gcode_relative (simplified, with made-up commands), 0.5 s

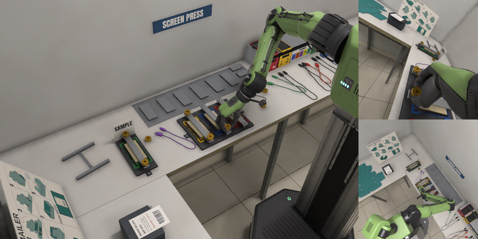R 282 -353 62, -1 0 -100, 97 -26 -1, 20, tips 15 28 124, 24 62 126, 6 63 125, -10 43 55. Base. Camera 994 440 1128, -37 -61 -70, -86 52 -1

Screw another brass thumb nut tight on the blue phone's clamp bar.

G91 G1 X0.1 Y0.5 Z-6.0 A0.1 B-0.7 C0.0 S4.9
M100 (thumb) -1.3 -0.6 -0.1
